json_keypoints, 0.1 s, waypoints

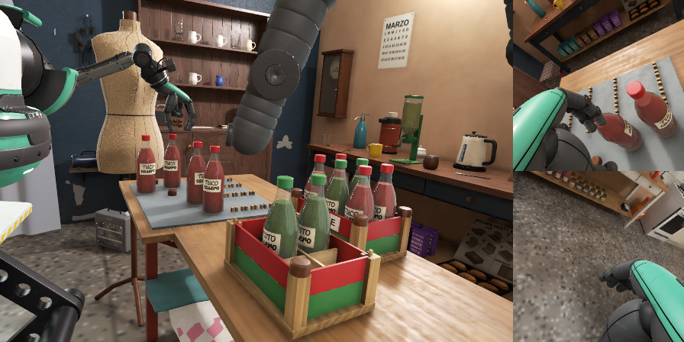R 354 -423 360, 0 1 -100, 94 -35 -1, 96, tips 15 -12 123, 21 106 124, 4 106 125, -13 107 122, -28 104 102. L 358 509 277, 2 1 -100, -86 -50 -3, 44, tips 14 -17 124, 24 -77 125, 6 -77 125, -10 -40 66, -21 -39 60. Base. Camera 262 -520 368, 31 93 -21, 95 -31 6
{"right": {"points": [354.7, -424.5, 479.6, 300.0, -402.9, 360.1, 408.5, -443.8, 359.2], "thumb": [15.0, -12.0, 123.1], "index": [21.1, 105.7, 124.2], "middle": [4.0, 106.2, 125.3], "ring": [-12.5, 106.7, 121.6], "little": [-28.2, 104.4, 102.2]}, "left": {"points": [355.1, 507.1, 397.3, 330.3, 492.4, 276.4, 385.8, 524.9, 278.2], "thumb": [14.5, -17.2, 124.2], "index": [23.8, -76.5, 125.1], "middle": [6.3, -76.7, 125.0], "ring": [-9.8, -40.2, 65.8], "little": [-21.3, -38.9, 59.5]}, "base": [0.0, 0.0, 0.000]}

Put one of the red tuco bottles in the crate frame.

{"right": {"points": [355.0, -424.6, 479.3, 300.0, -403.0, 359.8, 408.8, -443.0, 358.8], "thumb": [14.9, -11.9, 123.1], "index": [21.1, 105.6, 124.3], "middle": [3.9, 106.2, 125.3], "ring": [-12.6, 106.7, 121.6]}, "left": {"points": [333.3, 559.5, 397.0, 310.2, 542.4, 276.2, 362.0, 580.4, 278.0], "thumb": [14.5, -17.1, 124.2], "ring": [-9.9, -40.6, 65.6], "little": [-21.3, -38.9, 59.9]}, "base": [0.0, 0.1, 0.000]}
